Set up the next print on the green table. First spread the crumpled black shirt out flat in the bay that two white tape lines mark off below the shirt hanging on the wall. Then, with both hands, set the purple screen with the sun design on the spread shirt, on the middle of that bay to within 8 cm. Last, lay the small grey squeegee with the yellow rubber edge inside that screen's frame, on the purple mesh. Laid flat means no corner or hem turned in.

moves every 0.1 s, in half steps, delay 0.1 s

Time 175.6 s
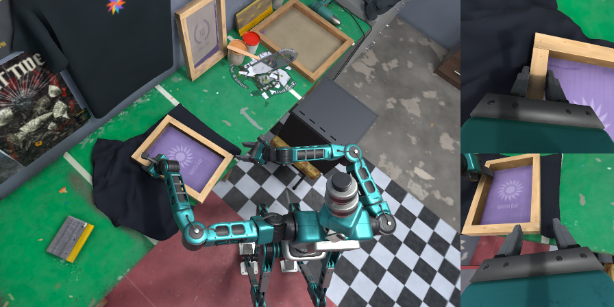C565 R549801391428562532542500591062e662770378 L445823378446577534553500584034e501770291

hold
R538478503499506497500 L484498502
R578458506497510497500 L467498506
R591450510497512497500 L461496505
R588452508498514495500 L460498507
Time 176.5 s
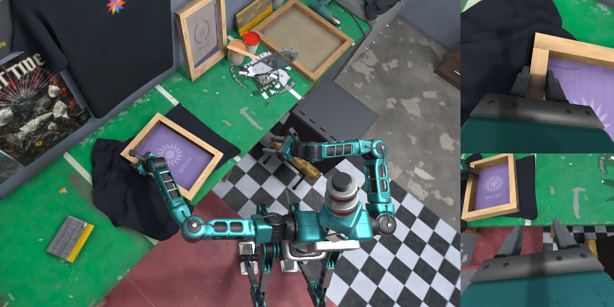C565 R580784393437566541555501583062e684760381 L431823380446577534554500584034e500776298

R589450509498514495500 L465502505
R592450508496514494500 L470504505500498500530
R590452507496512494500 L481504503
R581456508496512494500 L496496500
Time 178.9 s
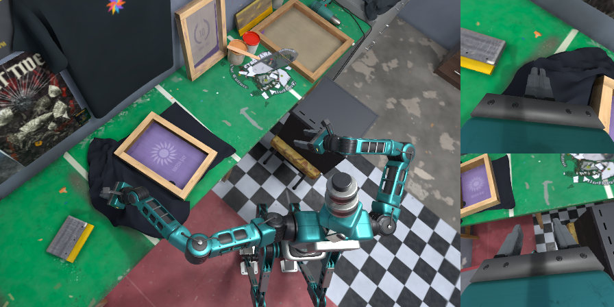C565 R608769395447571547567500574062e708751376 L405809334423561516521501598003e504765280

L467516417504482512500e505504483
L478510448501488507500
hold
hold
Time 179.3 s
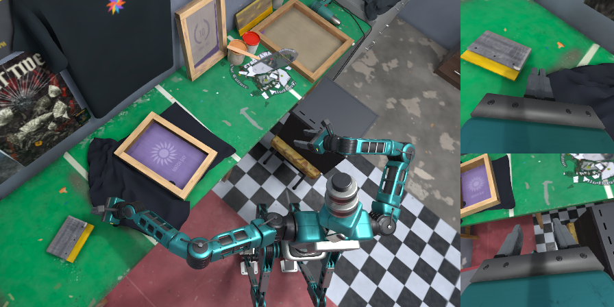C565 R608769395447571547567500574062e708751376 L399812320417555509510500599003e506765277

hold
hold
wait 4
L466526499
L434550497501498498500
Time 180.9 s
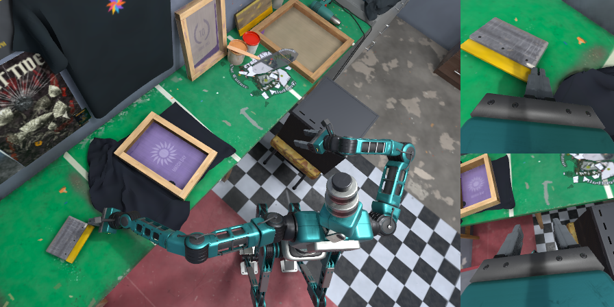C565 R608769395448571547567500574062e708751376 L396825309417556503504500600003e505767278

L513500447501492498500
L510500446500490500500e513494473
L508500445500490500500e510498476
L503500445500490500500
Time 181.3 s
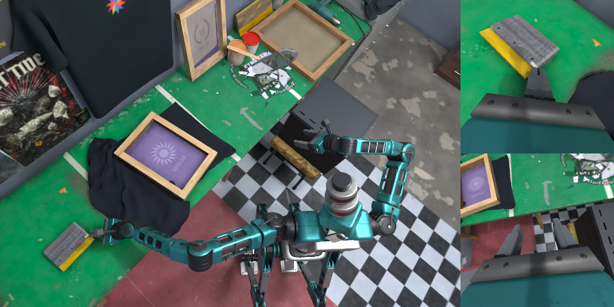C565 R608769395447571547567500574062e708751376 L398825298417556498498500600003e507765274

L499500445498492499500
L496500446498492499500
L493500443500490500500
L492496447500492500500
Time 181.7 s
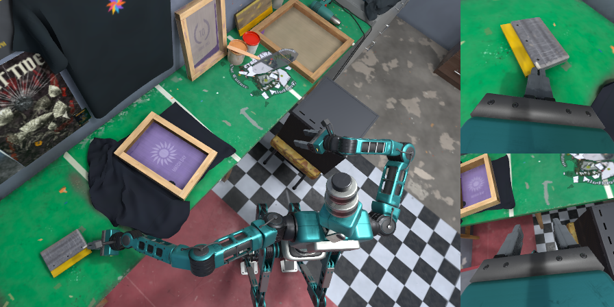C565 R608769395447571547567500574062e707751375 L398825284417556492490500600003e508764271

L494472467500496500500
L502444490500498500540
L514432502500498500540
L523436503500500500540
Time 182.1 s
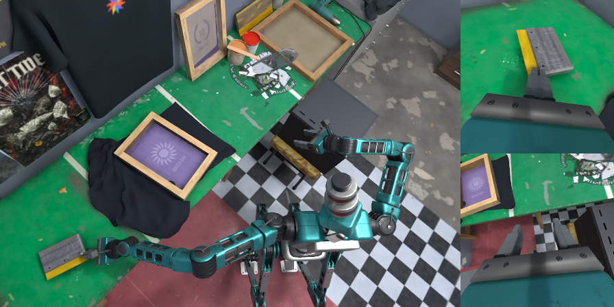C565 R608769395448571547567500574062e707751376 L398816278418556489487500599003e511759268

L516460502500500500540
L506486502500500500540
L501500503500500500540
L500500500500500500540
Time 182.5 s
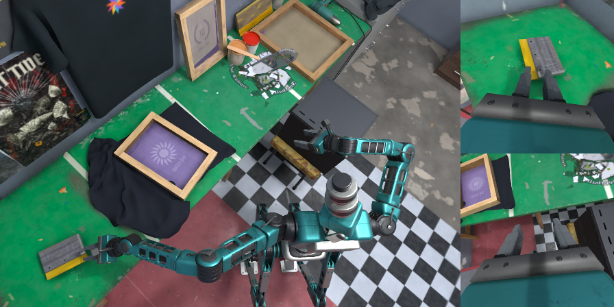C565 R608769395448571547567500574062e707751376 L401809279418556489487500599031e513755266

L500500500500500500540
L499502502500500500540
L499502502500500500536
hold
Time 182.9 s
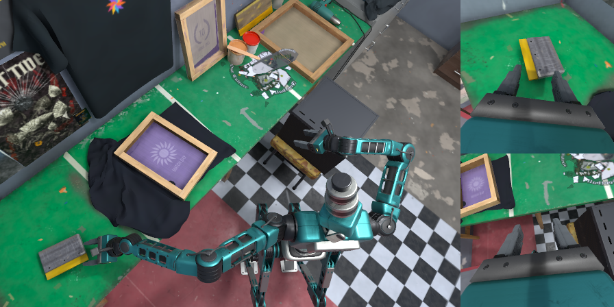C565 R608769395448571547567500574062e707751375 L401809279418556489487500599067e513755266

hold
hold
hold
L501500498
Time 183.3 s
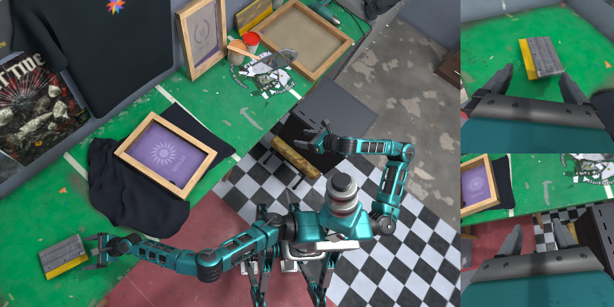C565 R608769395448571547567500574062e707751375 L401809279418556489487500599094e513755266

L499500497
L499500497
hold
hold
L484504513498490506500
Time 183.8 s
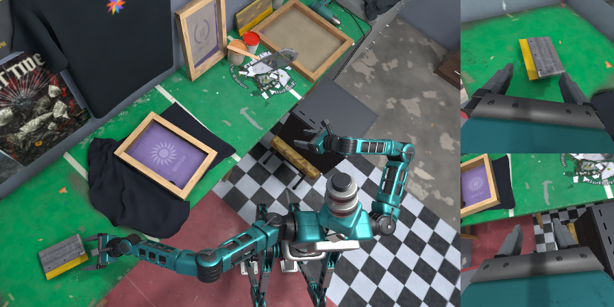C565 R608769395448571547567500574062e707751375 L401809279418556489487500599094e513756266

L468506526496480514500
L462510534495478517500
L464506530494478519500
L464506530494476519500
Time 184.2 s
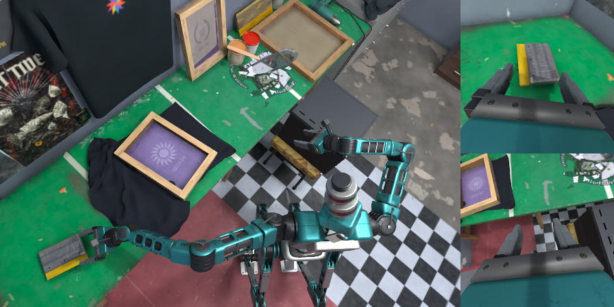C565 R608769395447571547567500574062e707751375 L393811285415545474471501596094e506762277

L466506529496478516500
L480504518498486510500
hold
hold
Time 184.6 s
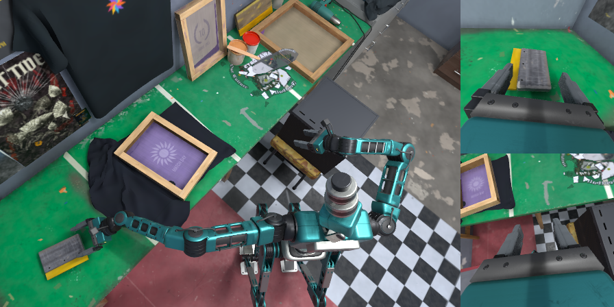C565 R608769395448571547567500574062e707751375 L388812289415538463460500592094e502770287

hold
L482518492498502499500
L467534486
L474536494
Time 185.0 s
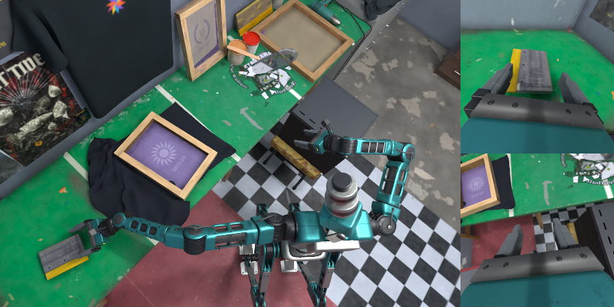C565 R608769395447571547567500574062e707751375 L386814287415538464461500592094e501771289

L490526498499502502500
L498524499
L499526502
hold
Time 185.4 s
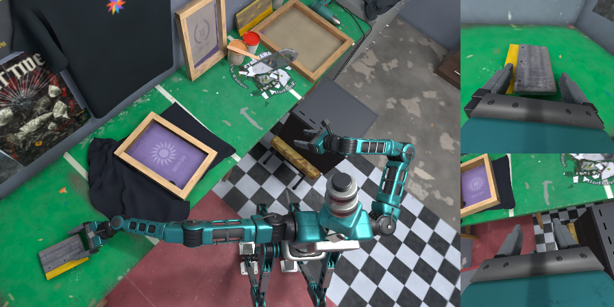C565 R608769395447571547567500574062e708751375 L383821287414537465462500592094e500778295

L500504500
L501500498
L500500500500500500460
L500500500500500500460
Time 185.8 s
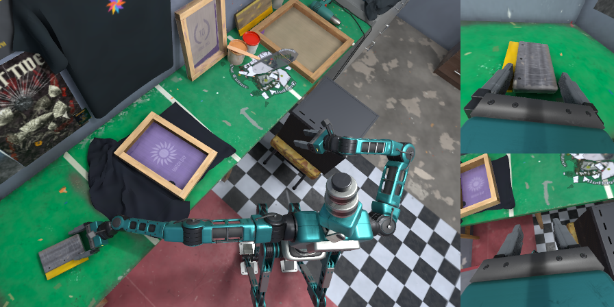C565 R608769395448571547567500574062e707751376 L383822287414537464462500592093e500779296

L500500500500500500460
L499500502500500500490
L500502500500500500490
L500502500500500500490
hold
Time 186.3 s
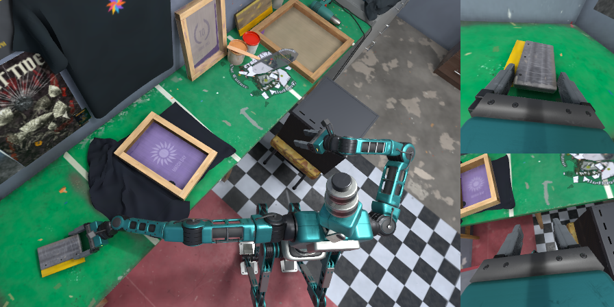C565 R608769395447571547567500574062e707751375 L383822287414537464462500592087e500779296

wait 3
L506480500
L513458501
L514442497
L511448500500500500500
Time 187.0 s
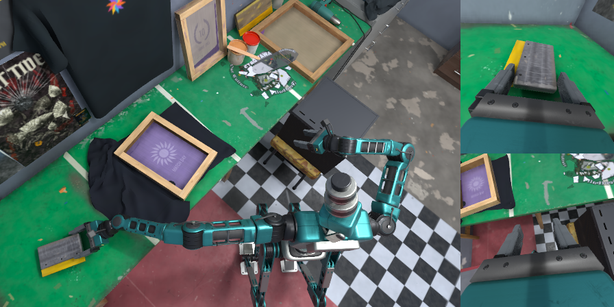C565 R608769395448571547567500574062e707751376 L385818287415538464461501592087e501775292

L504468500
hold
hold
hold
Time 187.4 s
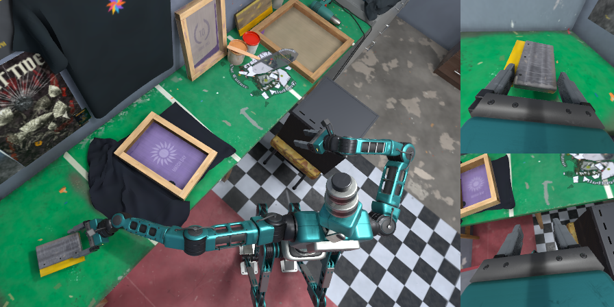C565 R608769395448571547567500574062e707751375 L386811287415538464462500592087e502770288

L500498500499500502500
hold
Le500494504
Le500488511
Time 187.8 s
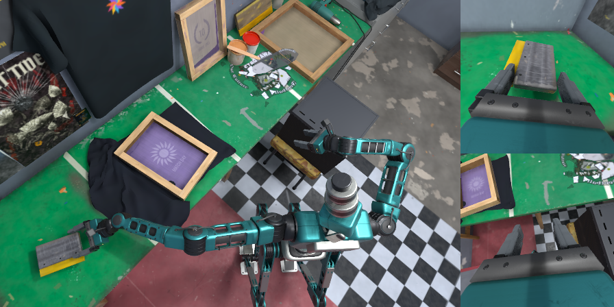C565 R608769395448571547567500574062e707751375 L386811287415538464462500592087e502770288

Le499488513
Le502488512
Le501488513
Le500488515
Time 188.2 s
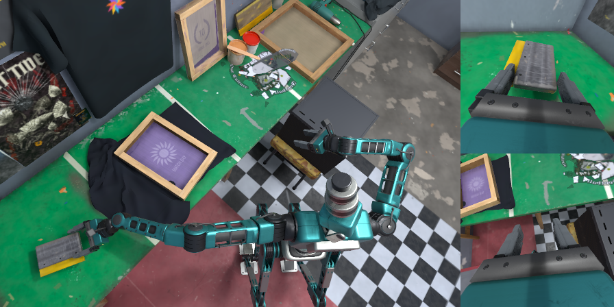C565 R608769395448571547567500574062e707751376 L386811287415538464462500592087e502768290

hold
L501498498e498490516
L504494500e502480516
L523466503e513446499
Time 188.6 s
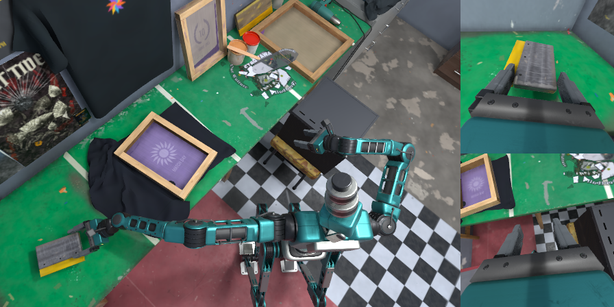C565 R608769395448571547567500574062e708751376 L386811287415538464462500592087e502766293

L543438505
L558428517499504502500
L562442534499506502500
L561464558500512500500
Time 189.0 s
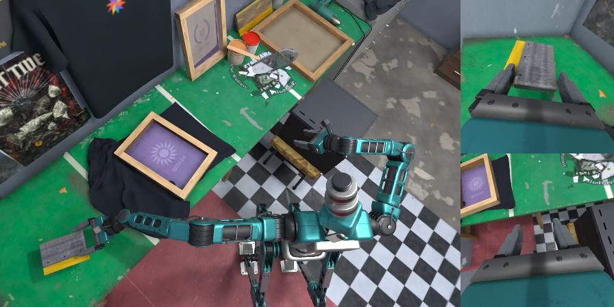C565 R608769395448571547567500574062e707751376 L395800289414537465463500593087e507749291

L559480576500516500500
L557492586500518500500
L556498590498520499500
L554500589499520502500
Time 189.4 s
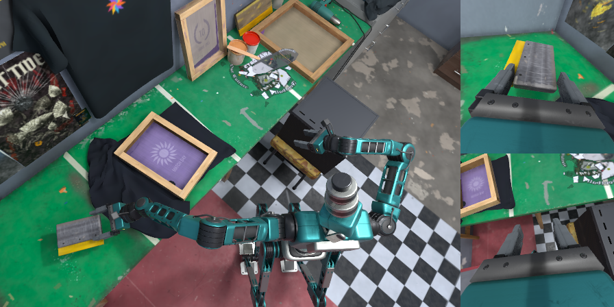C565 R608769395448571547567500574062e707751376 L408795305411537475473500596087e514737289

L554500589499520502500
L555500592500520500500e508486506
L556500590500520500500e507488509
L558502591500520500500e504494510
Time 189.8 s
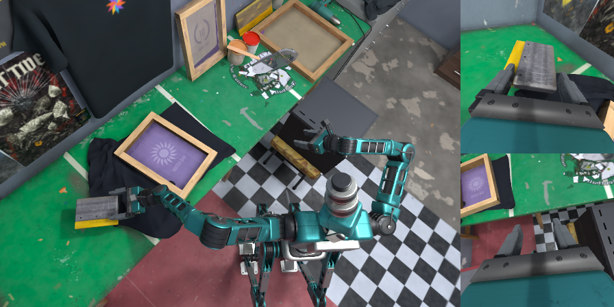C565 R608769395448571547567500574062e707751376 L421795325408537488488501599087e517733290

L556500590499520502500e500498511
L556500590501520503500e496500514
L556500590502520501500e495502517
L556502590500518500500e492506518
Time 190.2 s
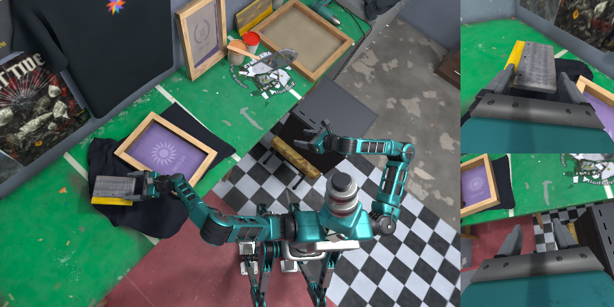C565 R608769395448571547567500574062e707751376 L434795345407537503503501600087e517732292

L556500590500518500500e491508522
L557500588500520500500e492508525
L558500589499520502500e490510528
L558502591499520502500e487514531
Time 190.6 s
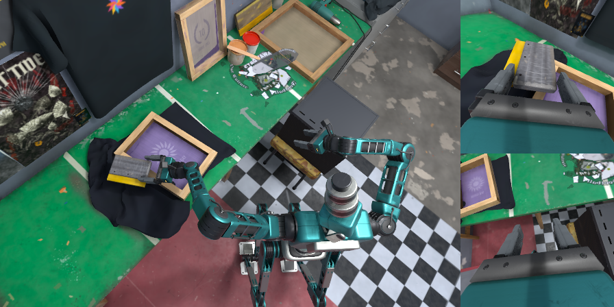C565 R608769395448571547567500574062e707751375 L449796367409537518519501598087e515735300

L556502590502520501500e494506541
L557506588502520501500e498504547
L556516584500520500500e495514550
L540544564500514500500e485532548
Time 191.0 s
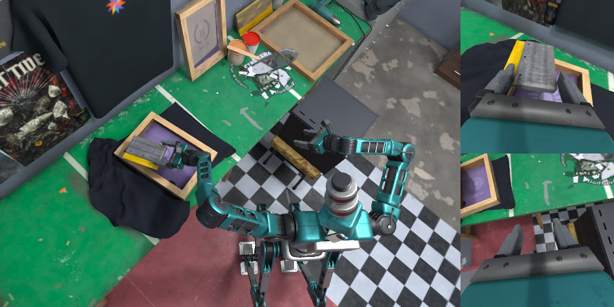C565 R608769395448571547567500574062e707751376 L462797387412537531534501594087e513737310

L524572540502510501500e478546543
L512584518e477550534
L505576504e480548527
L500556500e487536521
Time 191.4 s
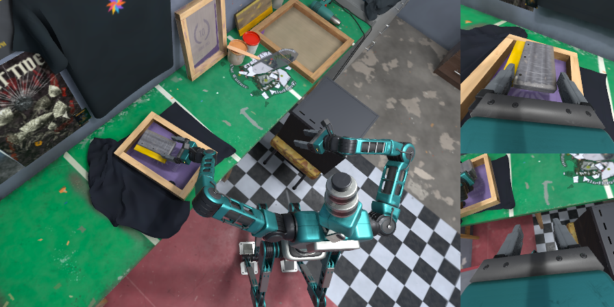C565 R608769395448571547567500574062e707751376 L467811395415537536540501592087e510745317

L498538499
L501518498
L501506498499500502500
hold
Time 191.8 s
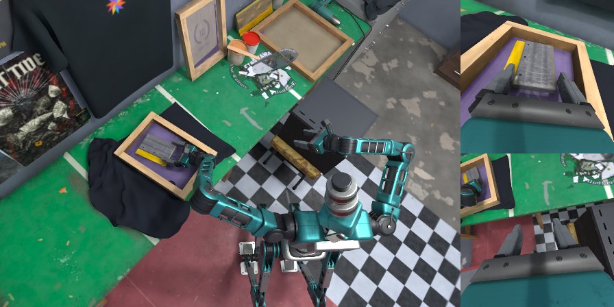C565 R608769395448571547567500574062e707751376 L467820395415537537540501592087e508751320

L500500500
hold
L500500500501500498510
hold
hold
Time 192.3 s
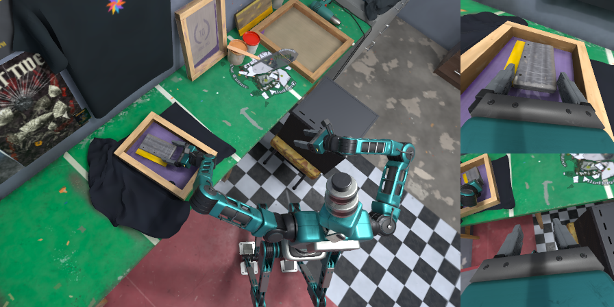C565 R608769395448571547567500574062e708751376 L467820395415537537540500592091e508751320

hold
L500484500
L500446500
L503414499498500499500e522444472
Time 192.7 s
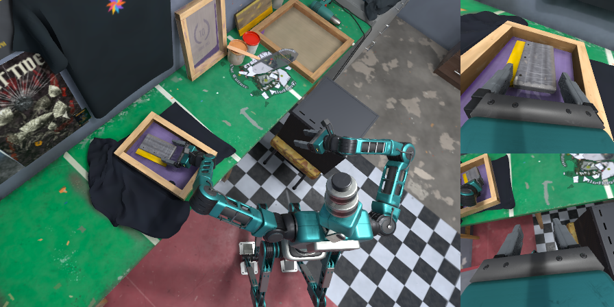C565 R608769395448571547567500574062e708751376 L467819395415537537540500592094e508750319

L511406494496500494500e531434467
L521410491495500487500e533436462
L531416487494498482500e537440459
L539418484493498480500
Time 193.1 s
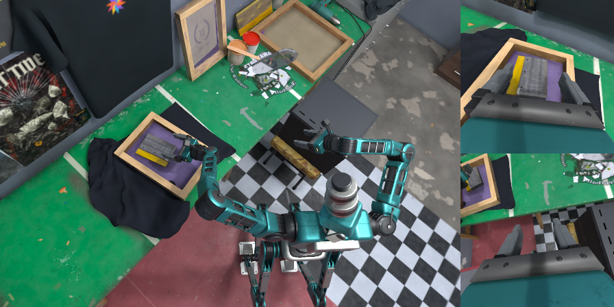C565 R608769395448571547567500574062e707751376 L470797393417544536540500592094e516734309

L544420483491500479500e520472452
L544420483490500476500e510484454
R500500500 L543422481490498476500e508490464
L538432486491500481500e499504476
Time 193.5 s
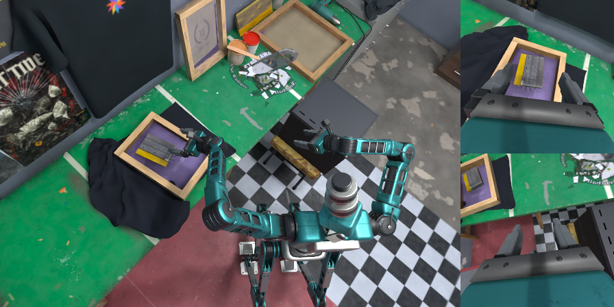C565 R608768395447571547567500574062e707751376 L479781390425557533540500592094e519729301

L520466493496500490500e494510489
L503494499
hold
hold
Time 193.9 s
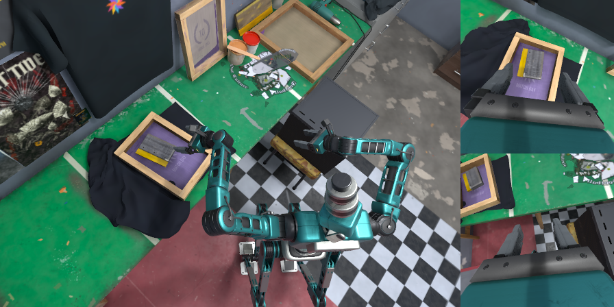C565 R608769395448571547567500574062e708751375 L484772387430565530540500592094e519730298

hold
hold
hold
L498500499
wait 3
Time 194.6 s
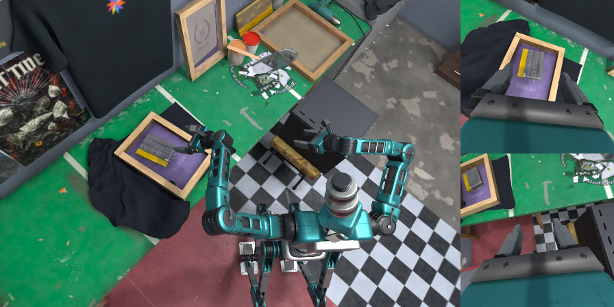C565 R608769395448571547567500574062e708751375 L483772387430565530539500592094e519730298

hold
hold
hold
hold
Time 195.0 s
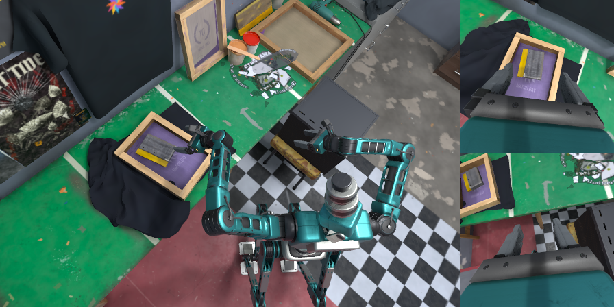C565 R608769395448571547567500574062e708751375 L483772387430565530539500592094e519730298

hold
hold
hold
hold
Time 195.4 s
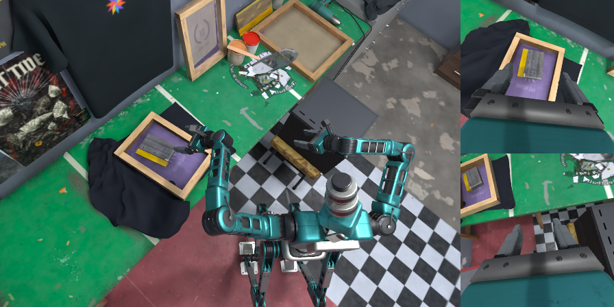C565 R608769395448571547567500574062e708751375 L483772387430565530539500592094e519730298

done
